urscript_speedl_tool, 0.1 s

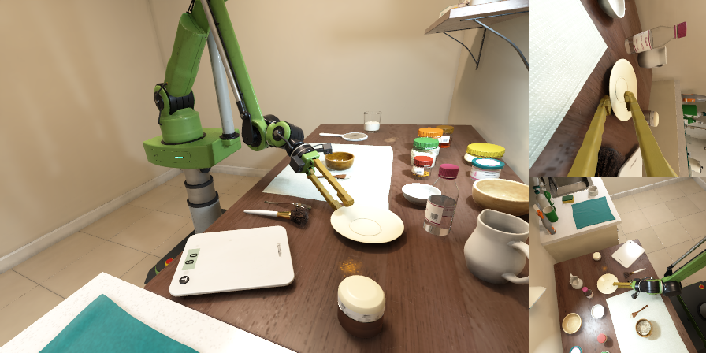R 157 326 533, 43 50 -75, 26 -87 -43, 25. Camera 357, -4 40 91, 100 10 0

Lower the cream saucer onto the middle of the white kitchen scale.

speedl(in_tool([0.000, 0.000, 0.000, 0.02, 0.02, 0.01]), a=5)
rq_move(255)
